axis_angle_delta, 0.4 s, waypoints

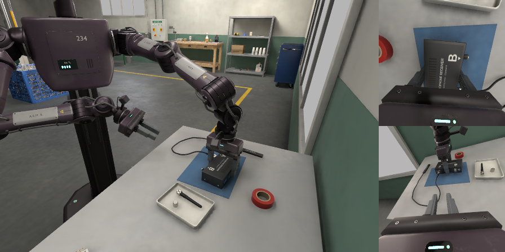R 437 201 100, 55 69 -46, 69 -69 -21, 22. L 645 364 24, 0 0 -100, -89 -45 0, 75. Camera 1069 -7 457, -78 44 -44, 49 87 1

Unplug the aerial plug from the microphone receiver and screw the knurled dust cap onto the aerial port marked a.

right position: 0.0 0.0 0.0
left position: -1.0 -0.8 2.0; rotation: 0.00 0.03 1.00 3.5; gripper: 6.5
